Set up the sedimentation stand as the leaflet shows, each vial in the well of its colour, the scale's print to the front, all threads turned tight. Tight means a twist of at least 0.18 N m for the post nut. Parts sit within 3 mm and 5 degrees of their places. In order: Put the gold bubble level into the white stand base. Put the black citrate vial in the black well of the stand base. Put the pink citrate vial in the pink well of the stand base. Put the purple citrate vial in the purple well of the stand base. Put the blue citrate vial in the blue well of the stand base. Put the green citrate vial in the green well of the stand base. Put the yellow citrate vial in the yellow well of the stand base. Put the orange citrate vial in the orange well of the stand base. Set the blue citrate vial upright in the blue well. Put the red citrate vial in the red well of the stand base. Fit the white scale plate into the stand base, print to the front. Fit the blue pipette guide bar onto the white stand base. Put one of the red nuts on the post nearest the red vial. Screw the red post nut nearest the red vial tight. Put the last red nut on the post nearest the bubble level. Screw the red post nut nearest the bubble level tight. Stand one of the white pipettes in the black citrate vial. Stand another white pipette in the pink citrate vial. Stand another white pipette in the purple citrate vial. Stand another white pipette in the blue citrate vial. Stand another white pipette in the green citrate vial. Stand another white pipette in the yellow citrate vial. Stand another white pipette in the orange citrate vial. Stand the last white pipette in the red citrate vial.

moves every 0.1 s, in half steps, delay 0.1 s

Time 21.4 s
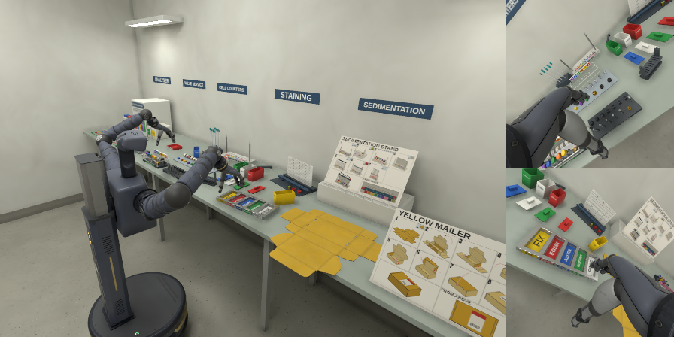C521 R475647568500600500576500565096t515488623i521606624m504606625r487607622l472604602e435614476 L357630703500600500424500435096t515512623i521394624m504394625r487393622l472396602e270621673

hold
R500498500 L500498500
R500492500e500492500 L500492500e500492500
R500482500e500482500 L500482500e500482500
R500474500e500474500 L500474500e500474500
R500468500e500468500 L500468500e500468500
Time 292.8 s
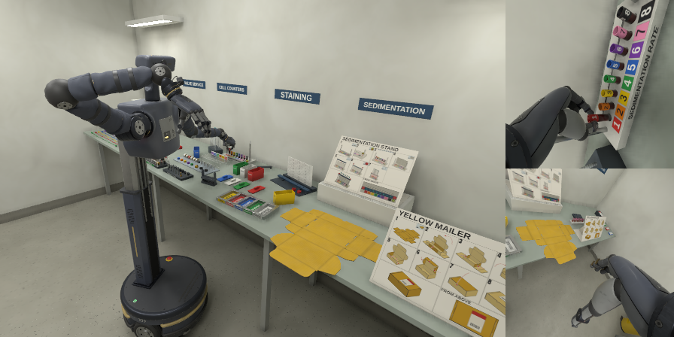C521 R447561500500600500597500475096t515488623i521606624m504606625r487607622l472604602e349528480 L455676820481583552406500465003t515465624i516440625m506455563r490457556l478458551e397616726

L500520500
L500518500t502490497i501511496
hold
L500502500
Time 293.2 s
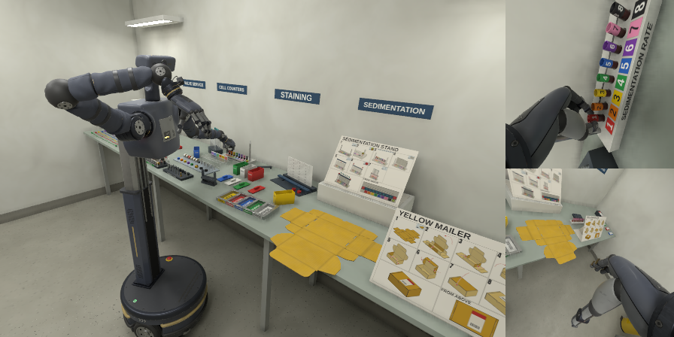C521 R447561500500600500597500475096t515488623i521606624m504606625r487607622l472604602e349528480 L454680820481583552406500465003t516466624i516440625m506455563r490457556l478458551e399616725

hold
hold
Lt500492498i501508498
Lt500497499i500503499
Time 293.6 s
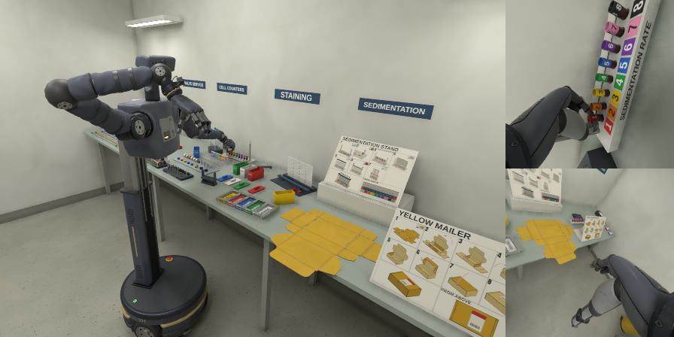C521 R447561500500600500597500475096t515488623i521606624m504606625r487607622l472604602e349528480 L454680820481583552406501465003t516466624i516440625m506455563r490457556l478458551e399616725

Lt500501500i500499500
Lt500502500i500498500
Lt500503500i500497500
Lt500504500i499496500
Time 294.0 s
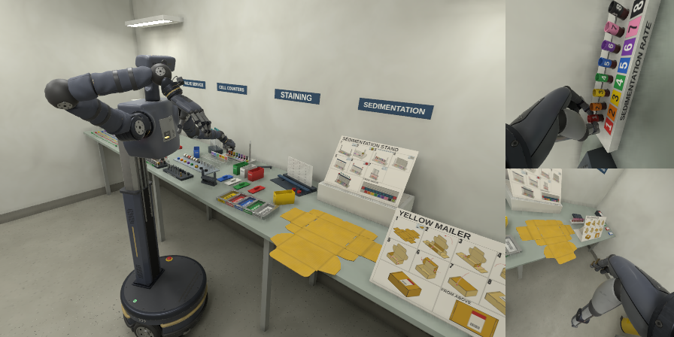C521 R447561500500600500597500475096t515488623i521606624m504606625r487607622l472604602e349528480 L454680820481583552406501465006t516468625i515438625m506455563r490457556l478458551e399616725

Lt500505500i500496500m500501505r500502504l500502504
Li500497500m500501504r500501503l500501503
Lm500501508r500502506l501502505
Lr500500504
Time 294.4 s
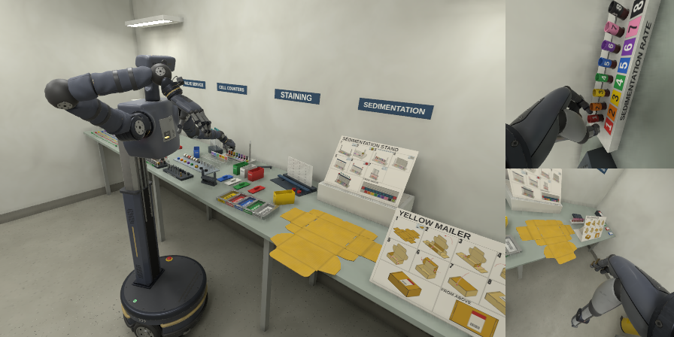C521 R447561500500600500597500475096t515488623i521606624m504606625r487607622l472604602e349528480 L454680820481583552406501465013t516473624i515433625m506456567r490458559l478460554e399616725

Lm500499504r500500504l500500502
Lm500500502r500500502l500500502
L500496500m500500502r500500502
L500482500m500500502r500500502l500500502
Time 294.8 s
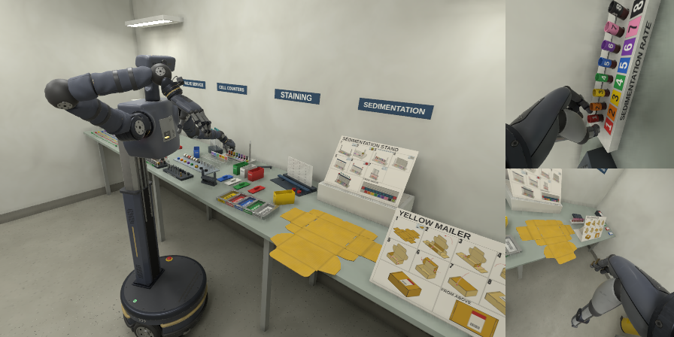C521 R447561500500600500597500475096t515488623i521606624m504606625r487607622l472604602e349528480 L454680820481584552406501465014t516473624i515433625m506457572r490459564l478461557e399616725

L500470498
L502468496t500501500r500501501l501500501
L505472490m500500501r500501501l501500501
L514474473498500498500
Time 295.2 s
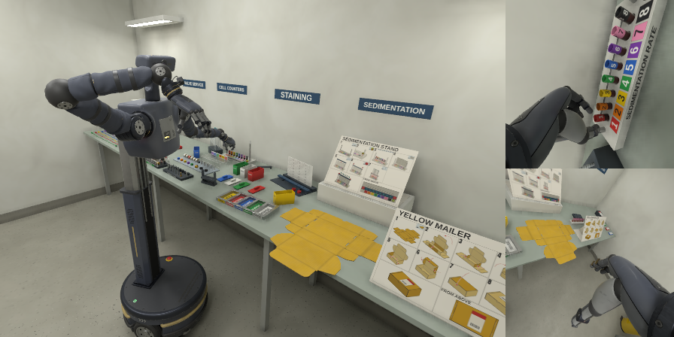C521 R447561500500600500597500475096t515488623i521606624m504606625r487607622l472604602e349528480 L455674820481583552406501465014t516474624i515433625m506457574r490459566l479461559e394616726

L522474452496498498500
L530468429494496497500
L537462415492496495500
L538460408491496493500
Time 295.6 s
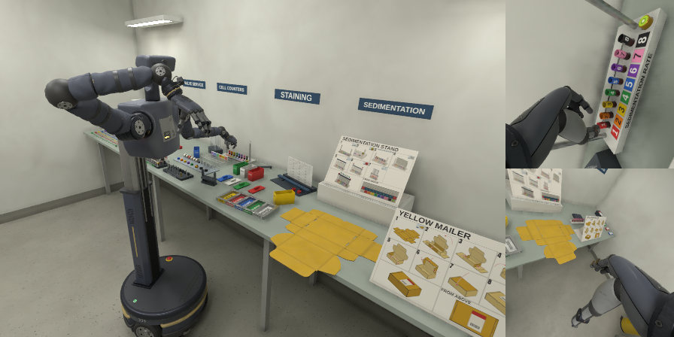C521 R447561500500600500597500475096t515488623i521606624m504606625r487607622l472604602e349527480 L460668808482586549407502464015t515474624i515433625m506457574r490460566l479461559e388620722

L540460408489496493500
L542462408487496491500
L542462408487496491500
L540464408487496491500
